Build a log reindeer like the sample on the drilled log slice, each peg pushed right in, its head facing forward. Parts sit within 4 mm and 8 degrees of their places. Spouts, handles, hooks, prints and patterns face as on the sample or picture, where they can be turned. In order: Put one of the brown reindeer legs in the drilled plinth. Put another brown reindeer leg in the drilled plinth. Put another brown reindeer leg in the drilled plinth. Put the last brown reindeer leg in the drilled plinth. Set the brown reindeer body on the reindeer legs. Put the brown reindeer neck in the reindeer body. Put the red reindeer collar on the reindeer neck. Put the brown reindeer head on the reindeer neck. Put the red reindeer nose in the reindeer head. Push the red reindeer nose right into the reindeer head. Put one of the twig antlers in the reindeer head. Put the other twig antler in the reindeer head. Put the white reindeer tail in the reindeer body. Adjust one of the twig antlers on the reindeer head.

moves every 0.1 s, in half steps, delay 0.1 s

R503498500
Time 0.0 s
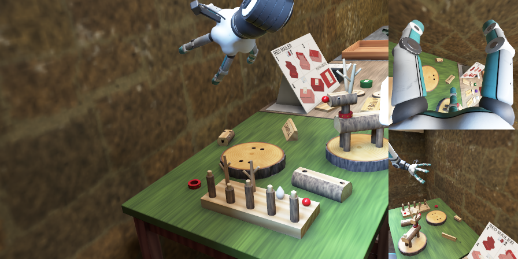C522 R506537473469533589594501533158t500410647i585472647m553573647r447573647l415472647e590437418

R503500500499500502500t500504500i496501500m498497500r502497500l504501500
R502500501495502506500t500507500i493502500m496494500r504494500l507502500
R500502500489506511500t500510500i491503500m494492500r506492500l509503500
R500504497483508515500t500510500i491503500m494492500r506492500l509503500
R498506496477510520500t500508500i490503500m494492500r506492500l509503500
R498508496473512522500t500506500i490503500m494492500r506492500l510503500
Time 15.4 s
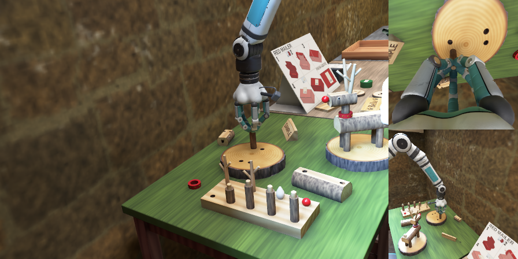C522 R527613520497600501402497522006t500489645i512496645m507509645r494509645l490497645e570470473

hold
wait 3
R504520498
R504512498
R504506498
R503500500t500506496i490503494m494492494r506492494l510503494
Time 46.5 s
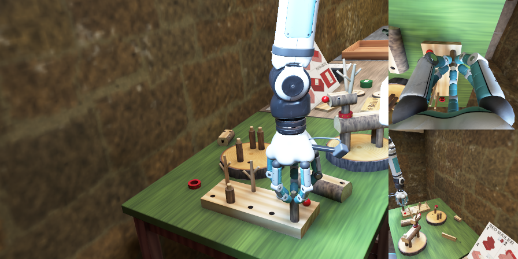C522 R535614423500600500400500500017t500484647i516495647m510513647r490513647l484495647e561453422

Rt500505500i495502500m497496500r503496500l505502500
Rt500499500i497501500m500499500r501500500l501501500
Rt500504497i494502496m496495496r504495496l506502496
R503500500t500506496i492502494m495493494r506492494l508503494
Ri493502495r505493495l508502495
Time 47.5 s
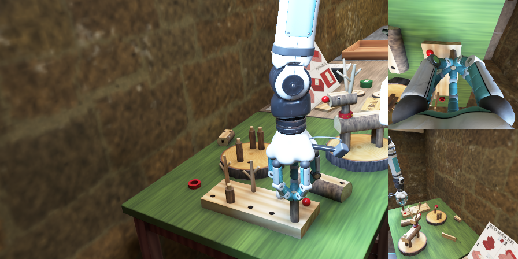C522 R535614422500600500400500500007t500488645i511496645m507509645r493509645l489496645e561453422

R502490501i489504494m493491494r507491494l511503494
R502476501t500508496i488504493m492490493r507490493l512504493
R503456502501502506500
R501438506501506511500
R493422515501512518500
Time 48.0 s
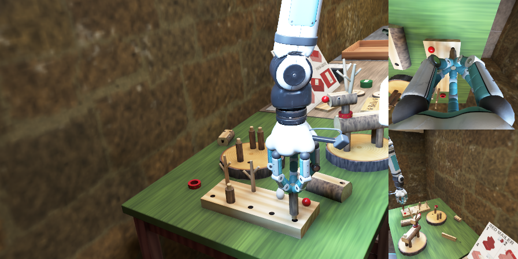C522 R534604423494600501400494503007t500488645i511496645m507509645r493509645l489496645e570447421

R482414529500516526500
R471422548502518527500
R460436562503518522500
R453456575504518518500
R453474585503516515500
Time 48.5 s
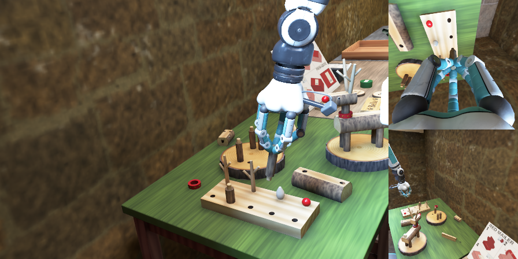C522 R525587436475597505405475517007t500488645i511496645m507509645r493509645l489496645e589438424

R462488582504514511500
R472498572505514506500
R484502553504510505500
R491502538502508501500
R495504539500508500500
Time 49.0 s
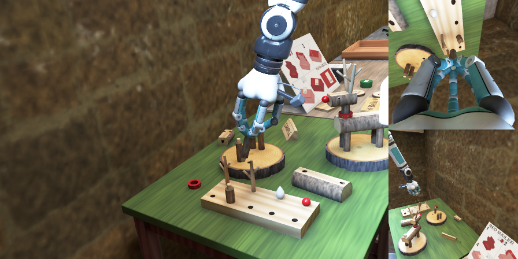C522 R517587453471595510409469526007t500488645i511496645m507509645r493509645l489496645e586440430

R493506548501508498500
R492512570500512497500
R494520586499516494500
R500528596497516488500
R506532598493516482500
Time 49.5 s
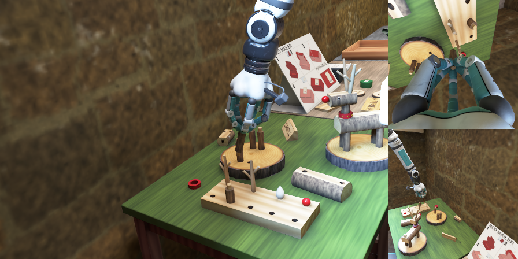C522 R515591472477597512411474537007t500488645i511496645m507509645r493509645l489496645e578445440

R514536597489518481500
R518540592486518479500
R517542579486516479500t500508495m493489492r508491493
R515542562487514480500
R512532537493508487500
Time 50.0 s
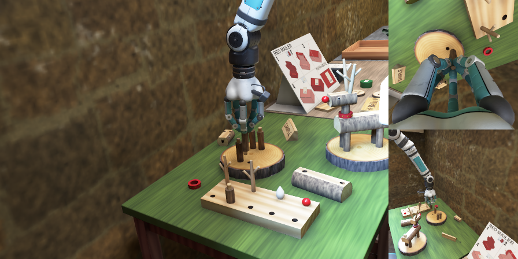C522 R519604495498600500415499553007t500488645i511496645m507509645r493509645l489497645e569458457

R508522516496504495500
R505510504
R502504501
R502500501
hold
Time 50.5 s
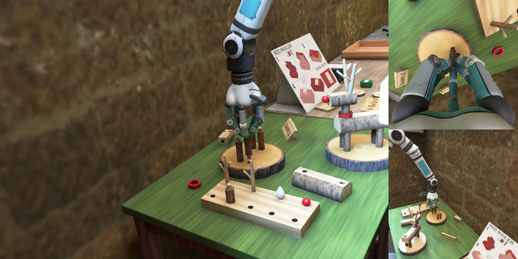C522 R520606496499600500416500554007t500488645i511496645m507509645r493509645l489497645e567461459

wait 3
R503508500
R503518500502500501500l512502493
R502524501
R502524501
R503524500
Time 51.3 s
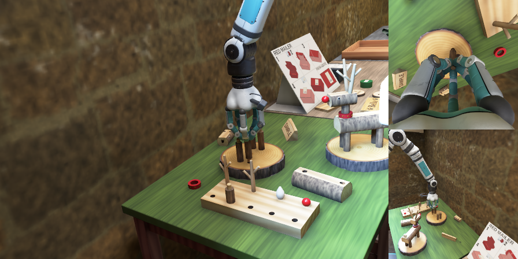C522 R520610497499600500416499554007t500488645i511496645m507509645r494509645l489496645e565464461

R504526498
R504530498
R506528499
R506528499m493490493r507490493l512504493
hold
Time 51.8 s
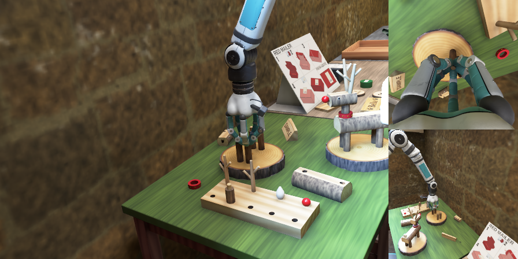C522 R520613497498600501416498554006t500488645i512496645m507509645r494509645l489496645e564465462

hold
hold
hold
hold
hold
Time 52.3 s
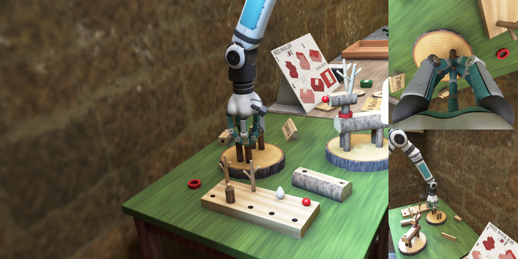C522 R520613497498600501416498554006t500488645i512497645m507509645r493509645l489497645e564465462

R504520498
R504514498
R503506500
R503500500t500506497i491503495m494492495r506492495l509503495
Rt500502499i497501498m498497498r502497498l503501498
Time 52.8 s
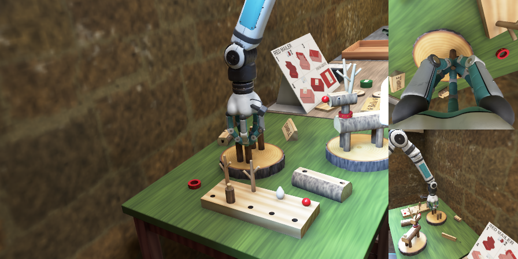C522 R520613497499600500416499554007t500488645i512496645m507509645r493509645l489496645e564465462

Rt500500499i501500500m500501500r500501500l499500500
R504500498t500499500m501501500
Ri501500500r499501500l499500500
Rt500499500i501500500m501501500r499501500l499500500
Rt500497500i502499500m502502500r498502500l497499500
Rr498502500l498499500
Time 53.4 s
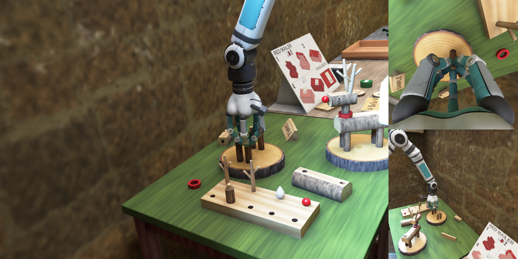C522 R520613496499600500416499554013t500485645i514496645m509512645r492511645l486496645e564465462

Rt500499500
Rt500499500i502499500m501502500r499502500l498499500
Rt500498501i503499501m501502501r499502501l497499501
Rt500497501m501503501r499502501
Rm501502501r499502501
hold
Ri501500501l499500501
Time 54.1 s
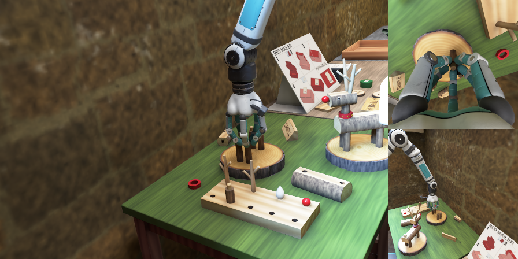C522 R520613496499600500416499554021t500481646i518494646m511515646r489515646l483494646e564465462

R503496500
R503486500r499501500
R504476501
R509464495
R518456486
R535458471
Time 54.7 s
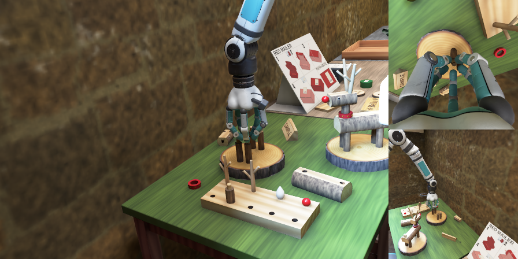C522 R522606495499600500416499554021t500481646i518494647m511515646r489516646l482494647e568459459

R545468464
R539478469
R526486480
R513494490
hold
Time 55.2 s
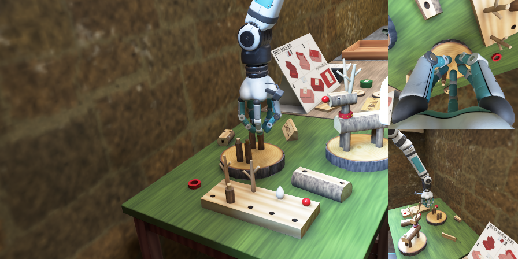C522 R529601488499600500416499554021t500481646i518494647m511515646r489516646l482494647e574453454

hold
Rt500499501i501499500m501501501r500500501l499499500
Rt500489504i513496504m507509504r494508504l487496504
Rt500467508i546485506m520527507r481526507l454485506
Rt500446504i567478498m532543504r471540505l433478498
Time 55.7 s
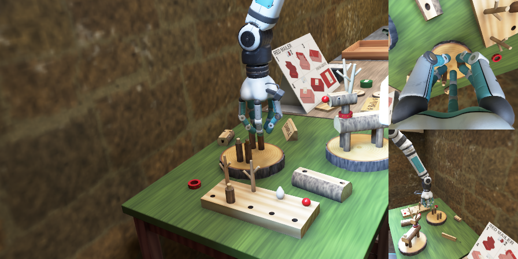C522 R529601488499600500416499554047t500467651i534489652m518525651r482525651l466489652e574453454

Rt500447497i574476481m531543498r466547496l426476481
Rt500461493i549484480m524533493r475534493l451484480
Rt500480494
Rt500492497i512496491l488496491
Ri508497493l492497493
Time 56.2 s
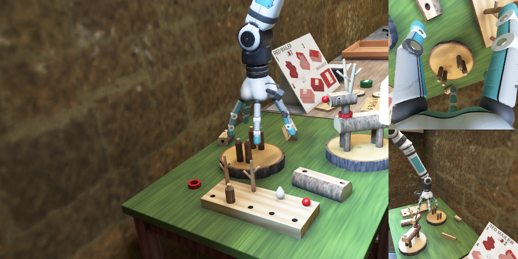C522 R529601488499600500416499554158t500409647i607465634m552571648r448572647l393465634e574453454

Rt500502499m500500499r500499499
R507498498502496501500t500506500m497497500r503496500
R510500493502492504500t500509500m495494500r505494500
R518500486502484504500t500510500m494492500r506493500
R526502480505476504500t500510499m494492499r506492499
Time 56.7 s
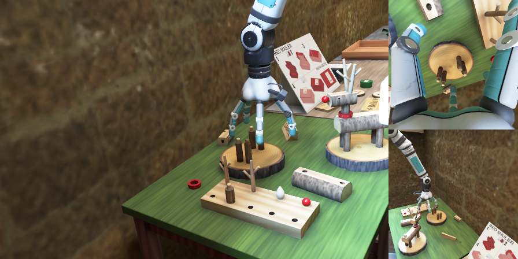C522 R532601486497600502411496546142t500421647i613463629m546564647r453564647l388463629e575452453

R532504474506470505500t500508499m494492499r506492499
R535506471506466505500t500506500m494492500r506492500
R535508471506464505500t500505500m494492500r506492500
R535512471508464503500t500506500m494491500r506491500
R534512473506466502500t500507500m494491500r507491500
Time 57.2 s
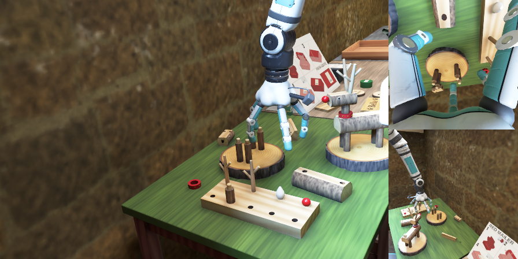C522 R539603480492600506402491518117t500430646i613463629m538553647r462553647l387463629e578448450

R530512475504468501500t500508500m494491500r507490500
R526510480504476501500t500508500m493490500r507490500
R521508483503480500500t500508500m494491500r506491500
R521508483501480498500t500508500m497496500r503496500
R525510481501476498500t500508500m498497500r502497500
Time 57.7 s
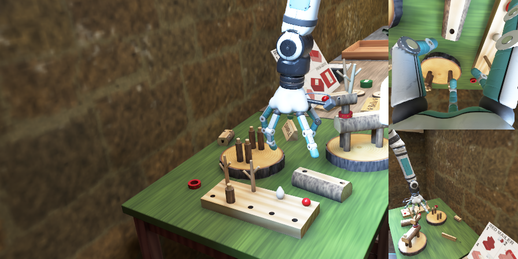C522 R546607474490599507401491492087t500444646i613463629m529540647r471540647l387463629e578448449

R531512476502470497500
R534514473502466497500t500505500
R532516472501464496500t500505500
R532518472499464494500t500502500m498498500r501498500
R531518473498464493500t500505499i497501503m496495499r503495499l503501503
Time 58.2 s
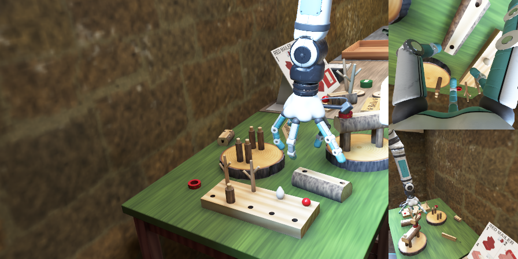C522 R554611466493600505408496461079t500451646i613463629m527538647r472538647l388463629e576449450

R530518475496466492500t500500501i501500500m500499500r501500500l499500500
R527516478496470492500t500501500m501501500r499502500
R523516483496474495500i501500499l499500499
R518516486496478495500m501502500
R517516488496480495500
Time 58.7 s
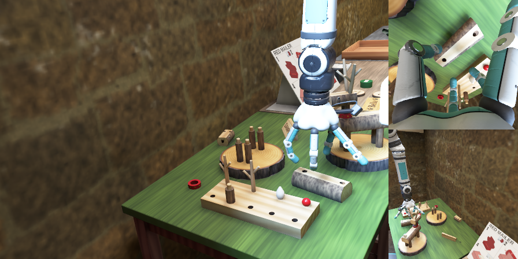C522 R560616461499600501421500439078t500453646i611464631m528538647r472539646l389464631e573452452

R512510491497484498500i502499498l497499497
R509506495497490498500l497499497
R505502496498496499500
R504500498500498500500i501500499
R503500500
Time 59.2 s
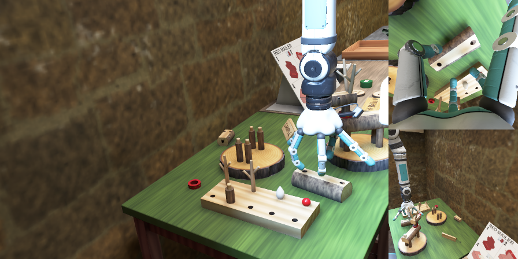C522 R561618460500600500425500433079t500453646i613463629m528538647r472539646l389464631e571454453

hold
hold
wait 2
R503508500
R503520500
R502534501
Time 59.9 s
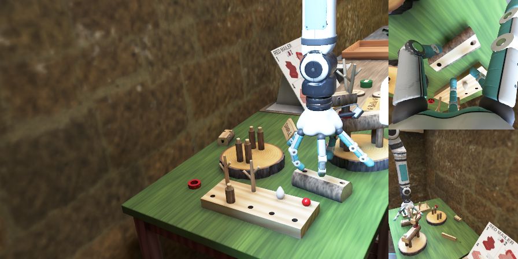C522 R561620460500600500425500433079t500453646i611464631m528538647r472539646l389464631e569456454

R502544501
R502546501
R503544500
R501534498
R503524500
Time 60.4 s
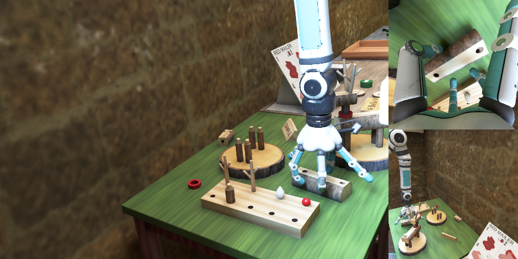C522 R561631460500600500425500434079t500453646i611464631m528538647r472539646l389464631e561467460

R503512500
hold
hold
R502498501t500501500m499499500r501499500l499500498
Rt500504500m497496500r503496500
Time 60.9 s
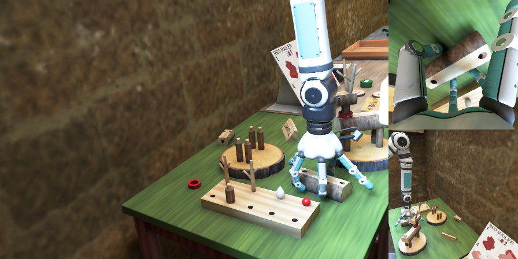C522 R561633460500600500425500433077t500453646i611464631m528538647r473538646l390464631e560469461

hold
Rt500504500m497496500r503496500l497499497
Rt500504500m497496500r503496500
Rt500504500m497496500r503496500
Rt500504500m497496500r503496500
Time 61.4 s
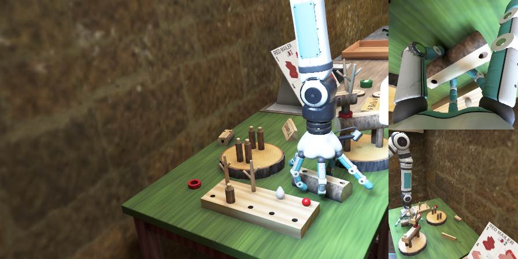C522 R561633460500600500425500434064t500459646i611464631m523532647r477532646l391465632e560469461

Rt500501500m497496500r503496500
Rt500505499i501500499m497496499r502496499
Rt500517494i499500501m492488495r508488495l500500499
Rt500527488i496501503m487481490r513481490l503501502
Rt500529486i494502505m486478489r514479489l505501504
Rt500529486i494502505m486477489r514478489l504501503
Ri494502505m488477489r512478489l503501502
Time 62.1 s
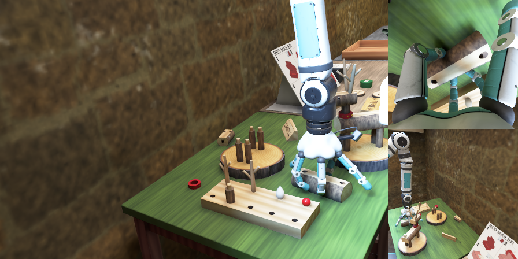C522 R561633460500600500425500434056t500463645i606465635m519530646r481530645l397467638e560469461

Ri494502505m490477490r510478490
Rt500529486i496501503
hold
R503498500m491477490r509477490l497499498
R503488500
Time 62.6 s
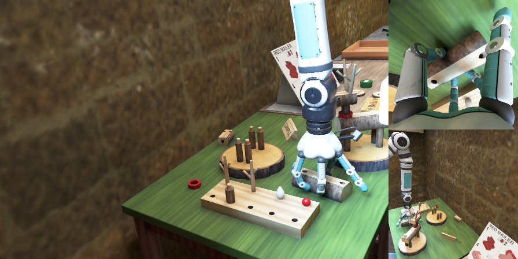C522 R561633460500600500425500434055t500462646i600467640m518530646r482530645l403468642e560469461

R502476501500502503500m492476490r508477490l497499498
R495466509504510505500
R491462515505518509500r507476490
R485460523509524515500
R478460531509528517500m493476489
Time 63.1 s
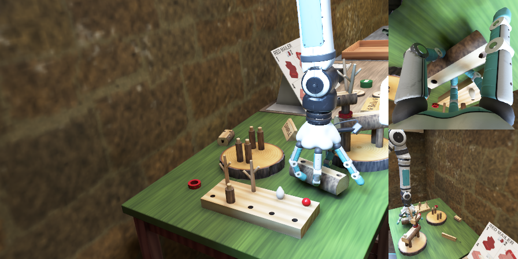C522 R558624464492600506417497445055t500462646i600467640m518529646r481529645l401468641e566461458

R474460538509532517500
R471462541508534519500
R470464542507534518500m494475489r506476490
R469464544503532515500
R467464546502534514500
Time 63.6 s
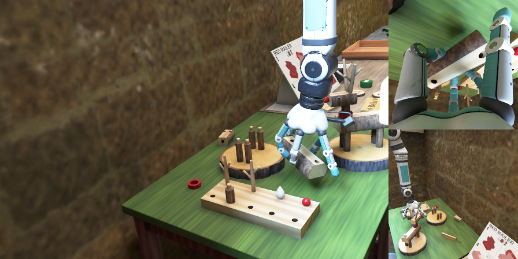C522 R548615476480597516405485472055t500462646i600467640m519529646r481529645l401468641e573454456

R469466544501532511500
R473472535500526507500m495476490r504476491
R478476529498520506500
R483482525496518505500
R483482525498518503500
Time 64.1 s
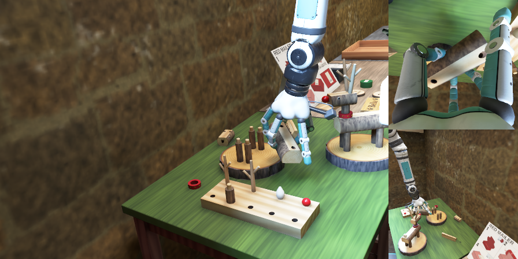C522 R542609484479596519402479494055t500462646i600467640m519529646r481529646l401468641e577451454

R477476533493522502500
R468470541492528501500m496475490r504476490
R465470549488532499500
R464470550485534496500
R464472550485534493500m497475490r503476491
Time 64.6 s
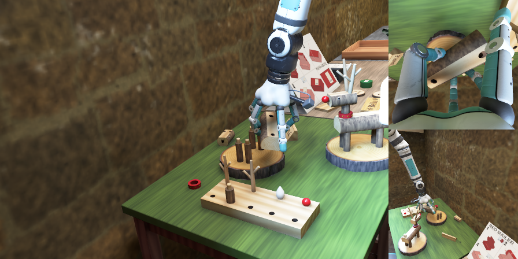C522 R534603495484598515404481520055t500462646i600467640m519529646r481529646l401468641e578451455

R465474549485532491500
R467478546486530489500
R470482540486528489500
R474490533487524490500r502476491
R481496528489520491500
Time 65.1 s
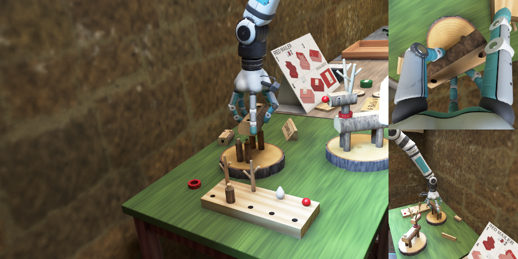C522 R525598506496600504412495547055t500461646i600467640m520528646r481529646l401468641e574456460

R487498520492514494500
R493498512496508495500m498476491r501476491
R498498506
R499498502498502499500
hold
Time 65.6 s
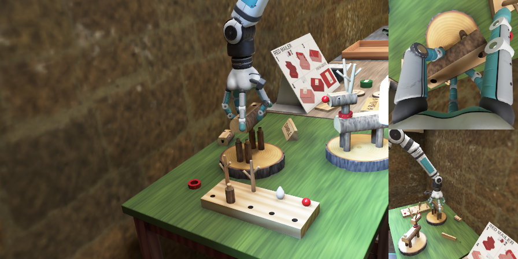C522 R522598509501600500416501554056t500461646i600467640m520528646r480528646l401468641e572459463

hold
hold
Rm499475490r500476491
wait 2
R503506500
R502516501m500476491r499476491
R502524501
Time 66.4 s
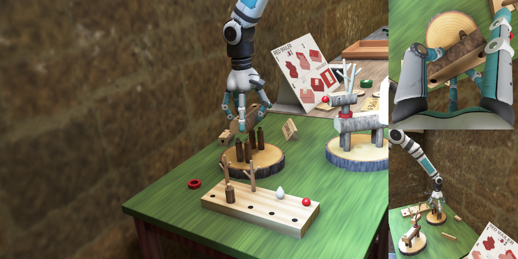C522 R522600509501600500416501554056t500461646i600467640m520528646r480528646l401468641e571461463

R502528501
R500528500
R500524500
R504522498
R504520498
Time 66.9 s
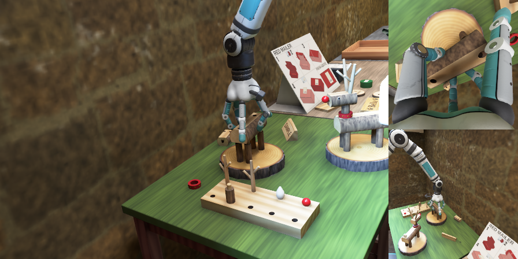C522 R522607509501600500416501554056t500461646i600467640m520528646r480528646l401468641e568465466

R504524498t500531485m501476491
R504522498
hold
R505512496m502476492r498477492
hold
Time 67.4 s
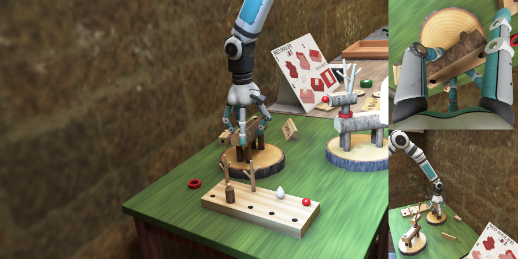C522 R522610509501600500416501554056t500460646i600467640m520528645r480527645l401468641e567467467

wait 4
R504508498m503476492r497477492
R504504498
R504502498
R504500498t500525490m499483495r501483495
Rt500509498m500494499r500494499l499500500
Rt500499500m500500499r499500500
Rm501500500r499500500
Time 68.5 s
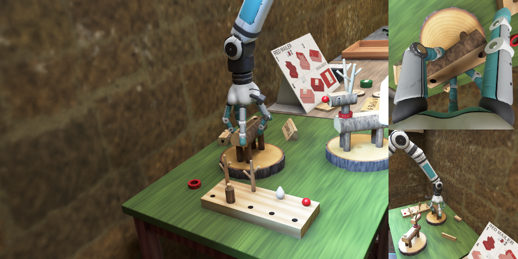C522 R522610509501600500416501554058t500458646i600467640m520529645r480529646l401468641e567466467

Rt500500499m501500500
Rt500500499m502500500r499500500l501500501
Rt500498500m503502500r497502500l500500501
Rt500495500i504499497m506506500r494506500l496499497
R503498500t500495501i508497494m507508501r493508501l493498495
Rt500497501i508498494m504505501r496505501l491497493
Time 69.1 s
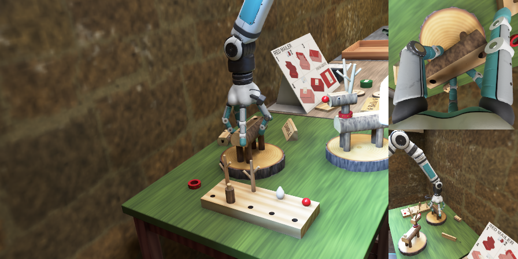C522 R522610509501600500416501554069t500454646i601467639m524533646r476533646l400468640e567466467

Rt500500501i505499496l494498495
Rt500502500i505499496l496498497
Rl495498495
Rl494498494
Ri504498496
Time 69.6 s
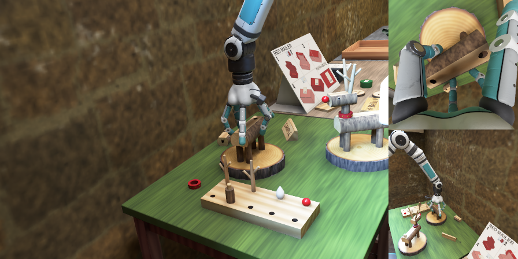C522 R522610509501600500416501554075t500454647i610465632m527537647r473536647l391465633e567466467

R503496500i503499497
R503486500
R503474500
R503458500i502499498
R501450498t500502500i502499498m499499500r502499500
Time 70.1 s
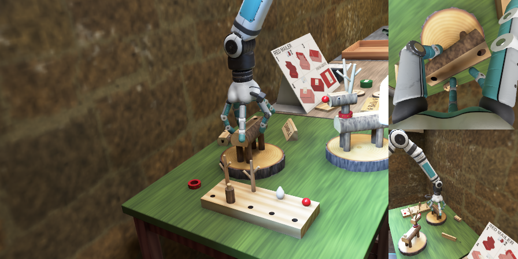C522 R522606509501600500416501554075t500454647i611464631m527537647r473536647l388464629e569463465

R499456492502494504500t500505500m497496500r504496500
R496468482505488506500t500508500m495493500r505493500
R492478468510480510500t500510500m494492500r506491500
R489482456515474514500t500511500m493491500r507491500
R486488446516470515500t500511500m493491500r507491500
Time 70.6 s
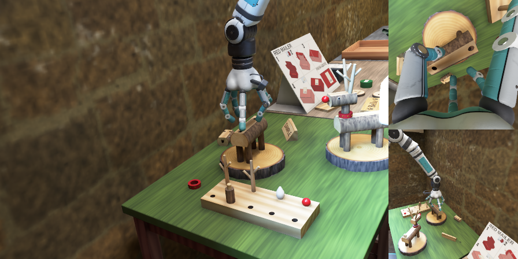C522 R520597503493600506410491542052t500466647i613463629m521528647r480528647l388464629e573455457

R484494442515470514500t500511500m493490500r507491500
R484500439513468513500t500510500m493491500
R483502437513466513500t500507497i499500501m496494497r504494497l501500501
R482504438510466510500t500501500i500500499m499499500r501498500l499500500
R484504442510468507500t500501500m499499500r502498500
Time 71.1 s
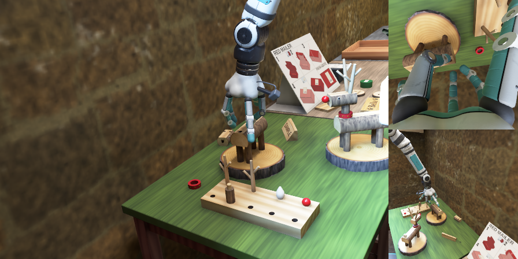C522 R514597487478597514403477511026t500479645i612463630m512517645r487518646l387463629e574450448

R487504455506476505500t500509497i499500501m495493497r505493497l503501502
R491502465503482502500t500500501i502499498m500500501r500499500l501500501
R492504468503482500500t500501499i503499497m499499499r501498499
R490506464502480497500t500496502m502502502r498502502
R485508451501474496500i503499497
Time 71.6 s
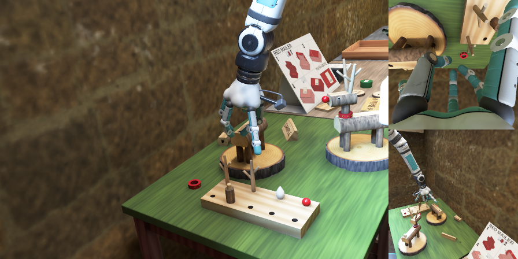C522 R511598476475596514403476490021t500481645i610464631m511515646r489515646l387463629e571450444

R482512441500468493500
R480514437500466490500
R479516439500466487500
R481520440498466483500
R483522444496466482500
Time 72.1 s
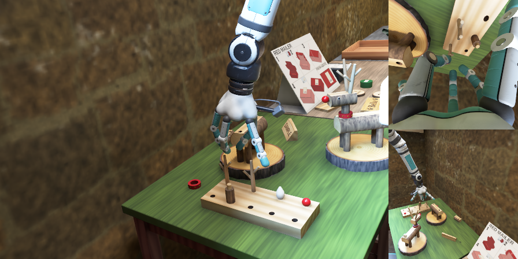C522 R506602462481598508408485464024t500480646i611463630m512516647r488516647l387463629e564453438

R484524452496468482500
R488526460495472484500
R492528471495476484500
R494528478495480486500
R497520488497486490500
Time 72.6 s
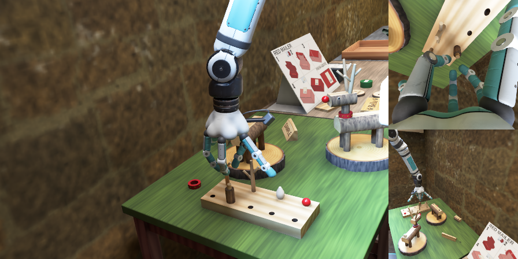C522 R502611450497600501420498440024t500480646i611463630m512516647r488516647l387463629e555461436

R499512492499492494500
R501504496500496497500
R503502500
hold
hold
